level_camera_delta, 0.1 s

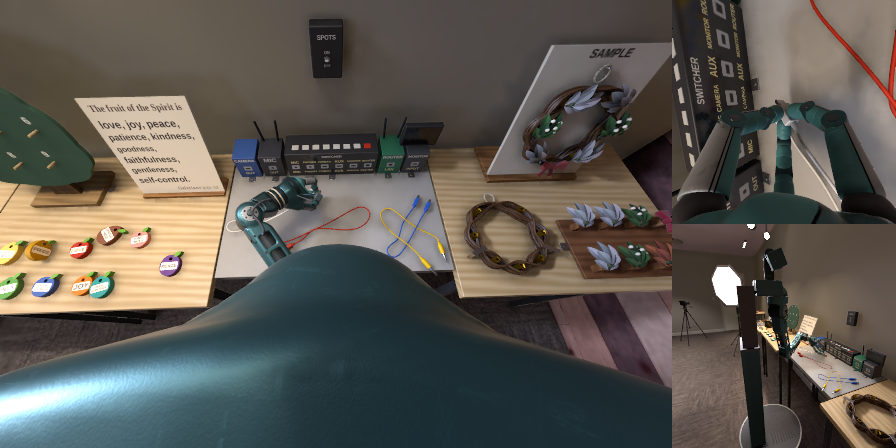R -72 633 415, 45 74 49, -51 67 -55, 8, tips 0 -10 150, 12 7 152, -11 7 152. Base. Head 1 64. Camera 687, 0 90 44, 100 0 0

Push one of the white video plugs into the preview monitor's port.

R500498500500500500492t500508496i480489487m519490488
